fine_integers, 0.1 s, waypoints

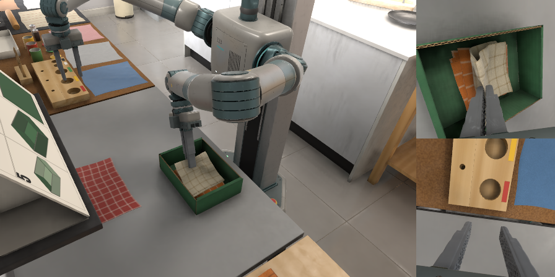R 626 -343 922, -1 0 -100, -100 1 1, 50. L 440 248 837, 13 51 -85, -1 86 51, 3. Base. Camera 826 875 1549, -45 -63 -64, -83 55 4
62591,-34318,92244,22126,-22273,-85,5026,43979,24792,83741,379,29022,8024,320,0,0,0

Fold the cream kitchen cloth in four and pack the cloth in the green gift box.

62581,-34256,92256,22129,-22277,-99,5026,44090,23372,82599,438,28745,8955,65,38,-49,-2
